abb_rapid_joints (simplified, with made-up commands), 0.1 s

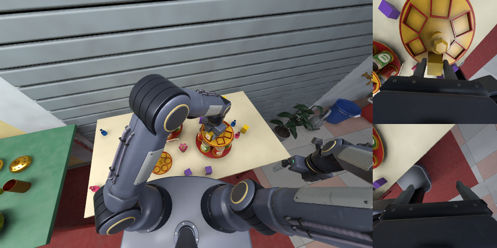R joints 32 -9 -24 129 -21 44 -24, 177 -440 219, 0 0 -100, -32 -95 0, 110. L joints -57 55 -17 88 0 52 -5, 385 -129 188, -1 0 -100, -77 -64 1, 42. Torso joints 573. Base. Head 0 56. Camera 43 -2 794, 56 0 -83, 0 -100 0
T_ROB_R: MoveAbsJ [31.9,-8.9,-24.1,128.9,-21.1,44.0,-24.1], v10, fine, tool0;
T_ROB_R: g_MoveTo 110.0;
T_ROB_L: MoveAbsJ [-56.5,55.5,-16.5,88.1,0.0,52.3,-4.9], v10, fine, tool0;
T_ROB_L: g_MoveTo 42.1;
Set_torso [572.8];
Set_base [0.0,0.0,0.0];
Set_head [0.0,56.1];

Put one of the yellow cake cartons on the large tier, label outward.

T_ROB_R: MoveAbsJ [31.8,-8.6,-23.9,128.8,-21.1,43.9,-23.7], v20, fine, tool0;
T_ROB_L: MoveAbsJ [-56.6,55.3,-16.5,88.1,0.0,52.6,-4.9], v10, fine, tool0;
T_ROB_L: g_MoveTo 48.2;
Set_base [0.2,-0.1,0.0];
Set_head [-0.1,56.1];
